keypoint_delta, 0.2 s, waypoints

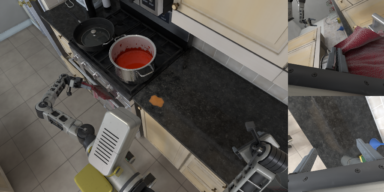R 365 727 205, 18 87 46, 82 -39 42, 99. L -402 1022 661, 92 -1 -39, 24 80 54, 2. Camera 1996, -4 86 50, 100 5 0

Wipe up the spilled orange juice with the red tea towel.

R500479500 L500478500499496498501504502
